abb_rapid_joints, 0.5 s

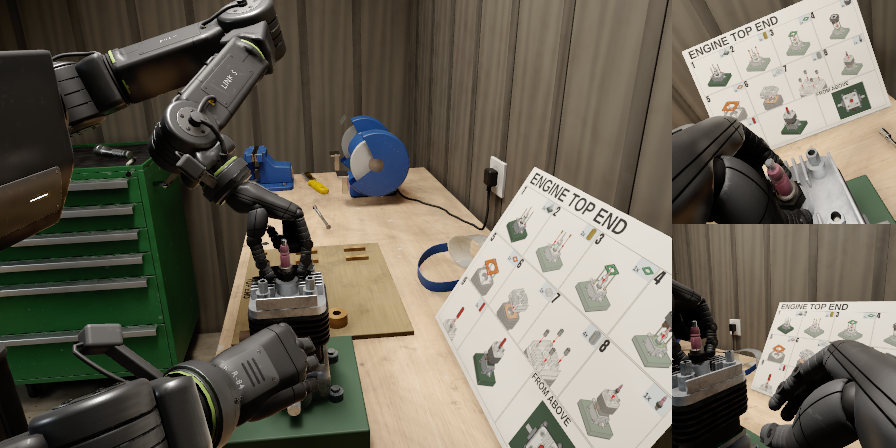R joints 36 55 -48 106 119 -35 -15, 482 -101 175, -18 76 -62, 79 49 36, 11, tips 13 27 105, 18 51 105, 3 51 105, -10 52 102, -23 53 92. L joints 111 29 -117 132 49 -77 143, 457 42 200, 17 -30 -94, -91 -42 -3, 16, tips 13 -20 105, 13 -60 105, 6 -37 62, -9 -34 56, -18 -32 50. Torso joints 810. Base. Camera 625 -479 462, -18 92 -35, 98 18 -4
T_ROB_R: MoveAbsJ [35.9,55.1,-47.6,106.2,118.9,-35.1,-15.1], vmax, fine, tool0;
T_ROB_R: g_MoveTo 10.8;
T_ROB_R: Set_thumb [12.7,27.4,104.5];
T_ROB_R: Set_index [17.6,50.9,105.4];
T_ROB_R: Set_middle [3.4,50.8,105.1];
T_ROB_R: Set_ring [-10.4,51.5,102.4];
T_ROB_R: Set_little [-23.2,53.1,91.6];
T_ROB_L: MoveAbsJ [111.1,29.1,-117.4,131.6,49.3,-77.4,143.3], vmax, fine, tool0;
T_ROB_L: g_MoveTo 15.9;
T_ROB_L: Set_thumb [13.0,-19.8,104.5];
T_ROB_L: Set_index [12.6,-59.5,105.4];
T_ROB_L: Set_middle [5.5,-37.0,61.8];
T_ROB_L: Set_ring [-8.5,-33.9,55.5];
T_ROB_L: Set_little [-17.6,-32.5,49.9];
Set_torso [810.5];
Set_base [0.0,0.0,0.0];

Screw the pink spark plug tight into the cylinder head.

T_ROB_R: Set_index [17.6,51.5,105.8];
T_ROB_R: Set_middle [3.4,50.9,105.2];
T_ROB_R: Set_ring [-10.5,51.4,102.4];
T_ROB_R: Set_little [-23.1,53.6,91.7];
T_ROB_L: MoveAbsJ [111.0,28.6,-117.5,131.4,49.6,-78.0,143.6], vmax, fine, tool0;
T_ROB_L: g_MoveTo 15.7;
T_ROB_L: Set_thumb [13.2,-19.9,104.6];
T_ROB_L: Set_index [12.5,-58.6,105.3];
T_ROB_L: Set_middle [5.5,-37.1,62.0];
T_ROB_L: Set_ring [-8.6,-33.8,54.8];
T_ROB_L: Set_little [-17.3,-32.5,50.0];
